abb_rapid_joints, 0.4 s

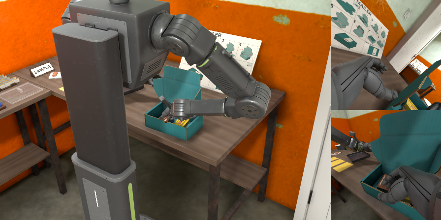R joints 30 42 -101 116 148 38 -48, 273 18 89, -12 68 -72, 99 17 0, 21, tips 13 22 105, 17 56 105, 3 56 105, -10 57 102, -23 58 92. L joints 40 41 -84 55 1 60 127, 459 150 123, -37 -91 -17, -93 38 0, 56, tips 12 -5 105, 17 -73 106, 3 -73 105, -11 -74 103, -23 -74 92. Torso joints 841. Base. Camera -758 -733 879, 70 50 -51, 56 -82 -3
T_ROB_R: MoveAbsJ [30.3,42.3,-101.0,116.3,147.7,38.2,-47.8], vmax, fine, tool0;
T_ROB_R: g_MoveTo 21.3;
T_ROB_R: Set_thumb [12.9,22.5,104.7];
T_ROB_R: Set_index [17.3,56.3,105.2];
T_ROB_R: Set_middle [3.4,56.3,105.0];
T_ROB_R: Set_ring [-10.4,56.7,102.4];
T_ROB_R: Set_little [-23.4,58.4,92.0];
T_ROB_L: MoveAbsJ [39.7,41.2,-84.2,55.4,1.4,59.7,127.5], vmax, fine, tool0;
T_ROB_L: g_MoveTo 55.8;
T_ROB_L: Set_thumb [12.5,-5.0,104.5];
T_ROB_L: Set_index [17.4,-73.3,105.6];
T_ROB_L: Set_middle [3.4,-73.4,105.2];
T_ROB_L: Set_ring [-11.0,-73.6,102.6];
T_ROB_L: Set_little [-22.7,-74.1,92.0];
Set_torso [840.8];
Set_base [0.0,0.0,0.0];

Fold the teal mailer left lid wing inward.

T_ROB_R: MoveAbsJ [27.1,40.5,-99.6,110.5,143.2,35.7,-44.3], vmax, fine, tool0;
T_ROB_R: g_MoveTo 13.3;
T_ROB_R: Set_thumb [13.0,24.8,105.0];
T_ROB_R: Set_index [17.3,54.1,105.1];
T_ROB_R: Set_middle [3.4,54.1,105.0];
T_ROB_R: Set_ring [-10.4,52.8,102.4];
T_ROB_R: Set_little [-23.5,54.7,92.0];
T_ROB_L: g_MoveTo 56.1;
T_ROB_L: Set_thumb [12.6,-4.6,104.5];
T_ROB_L: Set_index [17.4,-73.4,105.6];
T_ROB_L: Set_middle [3.4,-73.6,105.3];
T_ROB_L: Set_ring [-11.0,-73.8,102.6];
T_ROB_L: Set_little [-23.1,-75.8,92.0];
Set_base [-0.1,-0.1,0.0];
